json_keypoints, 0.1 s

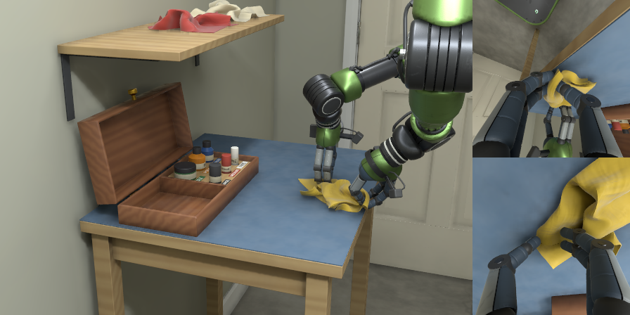R 313 -117 19, 0 1 -100, 7 100 1, 30, tips 0 -25 146, 12 22 147, -12 22 147. L 200 14 29, 25 -43 -87, 87 50 0, 0, tips 0 8 146, 12 -4 147, -12 -4 148. Base. Camera 92 1270 559, 30 -90 -33, -95 -31 0
{"right": {"points": [313.3, -119.1, 138.7, 311.2, -142.3, 18.3, 314.7, -92.3, 19.1], "thumb": [0.0, -25.5, 145.9], "index": [11.5, 22.0, 146.7], "middle": [-11.5, 21.5, 146.7]}, "left": {"points": [169.6, 66.0, 132.3, 208.3, 18.8, 28.5, 190.9, 8.9, 28.5], "thumb": [0.0, 8.4, 145.8], "index": [11.5, -4.4, 147.1], "middle": [-11.5, -4.4, 147.9]}, "base": [0.0, 0.0, 0.000]}

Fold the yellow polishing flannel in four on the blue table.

{"right": {"points": [313.0, -119.3, 136.3, 311.0, -140.5, 15.9, 314.3, -93.8, 16.7], "thumb": [0.0, -23.5, 145.9], "index": [11.5, 21.0, 146.7], "middle": [-11.5, 20.5, 146.7]}, "left": {"points": [169.4, 66.0, 132.4, 208.1, 18.8, 28.6, 190.8, 8.9, 28.6], "thumb": [0.0, -10.2, 136.1], "index": [11.5, 10.4, 139.9], "middle": [-11.5, 11.4, 139.7]}}
